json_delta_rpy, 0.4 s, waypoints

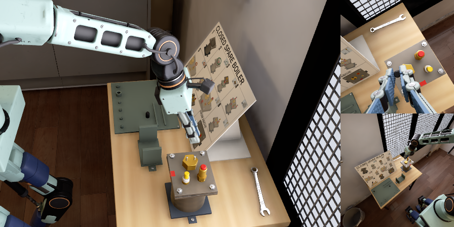R 599 -80 1024, 34 -5 -94, -16 -99 0, 12. Base. Camera 458 -718 1735, 8 71 -70, 100 -7 5

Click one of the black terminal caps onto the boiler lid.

{"arm": {"position": {"x": 5.0, "y": -16.8, "z": -31.7}, "rotation": {"roll": -0.2, "pitch": -0.6, "yaw": -1.6}, "grip": 0.00}, "base": {"forward": -0.2, "left": 0.3, "turn_left": 0.0}}
